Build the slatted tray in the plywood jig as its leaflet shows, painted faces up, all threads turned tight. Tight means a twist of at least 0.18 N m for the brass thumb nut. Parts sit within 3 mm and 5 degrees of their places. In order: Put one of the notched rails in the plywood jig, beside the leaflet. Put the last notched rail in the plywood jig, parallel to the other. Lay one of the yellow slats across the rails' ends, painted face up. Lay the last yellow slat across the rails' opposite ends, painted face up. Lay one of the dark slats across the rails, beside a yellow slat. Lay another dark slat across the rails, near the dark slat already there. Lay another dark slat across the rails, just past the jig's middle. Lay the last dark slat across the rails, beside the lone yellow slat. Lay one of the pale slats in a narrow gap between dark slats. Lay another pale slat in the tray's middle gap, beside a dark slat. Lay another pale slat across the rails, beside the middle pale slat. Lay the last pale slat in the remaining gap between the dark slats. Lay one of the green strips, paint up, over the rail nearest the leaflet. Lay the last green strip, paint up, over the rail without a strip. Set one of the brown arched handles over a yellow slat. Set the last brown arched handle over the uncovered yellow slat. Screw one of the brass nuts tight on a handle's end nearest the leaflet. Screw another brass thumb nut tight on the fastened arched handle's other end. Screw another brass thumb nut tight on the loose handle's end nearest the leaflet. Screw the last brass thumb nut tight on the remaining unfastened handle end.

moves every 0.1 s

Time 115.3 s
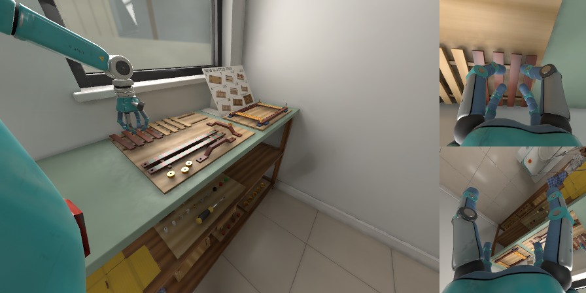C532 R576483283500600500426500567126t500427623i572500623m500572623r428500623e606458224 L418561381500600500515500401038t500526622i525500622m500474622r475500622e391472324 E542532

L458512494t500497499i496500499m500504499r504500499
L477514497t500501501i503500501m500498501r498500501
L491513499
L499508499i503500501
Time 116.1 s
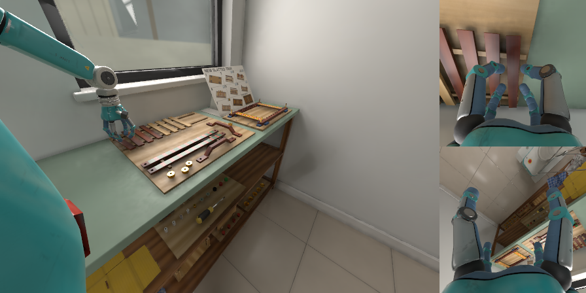C532 R576483283500600500426500567126t500427623i572500623m500572623r428500623e606458224 L407567380500600500515500401040t500526623i526500623m500473623r473500623e389474322 E542532

L497502501
L496505501t500503500i503500500
L495508501
L496511501500501500500
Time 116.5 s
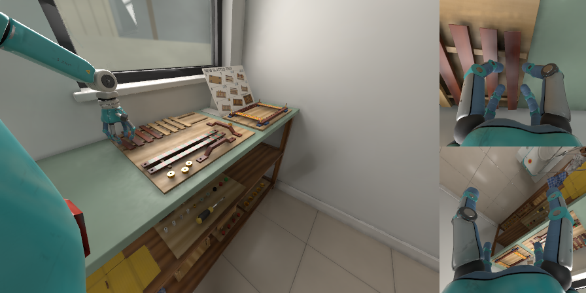C532 R576483283500600500426500567126t500427623i572500623m500572623r428500623e606458224 L405570381500600500515500401046t500530623i530500623m500471623r471500623e390476322 E542532

L497511500
L498508500
L499504500
hold
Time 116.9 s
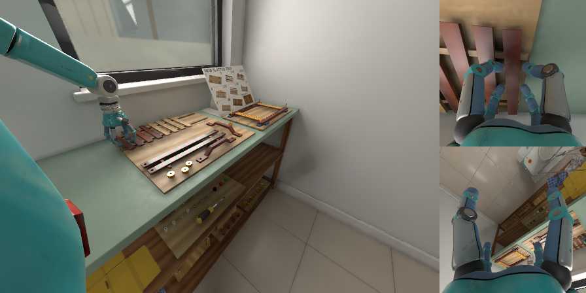C532 R576483283500600500426500567126t500427623i572500623m500572623r428500623e606458224 L405574381500600500514500401046t500530623i530500623m500471623r471500623e390480322 E542532

hold
L500499499
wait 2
L499499499
hold
L499499498
hold
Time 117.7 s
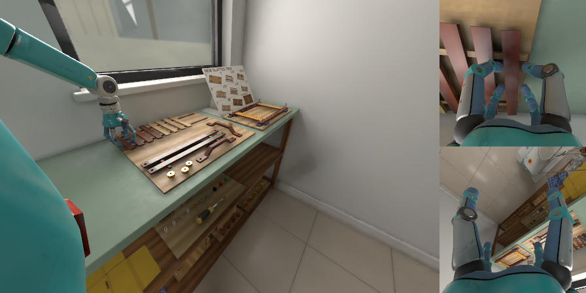C532 R576483283500600500426500567126t500427623i572500623m500572623r428500623e606458224 L404574381500600500514500401046t500530623i530500623m500471623r471500623e390480322 E542532

L499499499
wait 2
Lt500495500i495500500m500504500r505500500
hold
Lt500495500i495500500m500504500r505500500
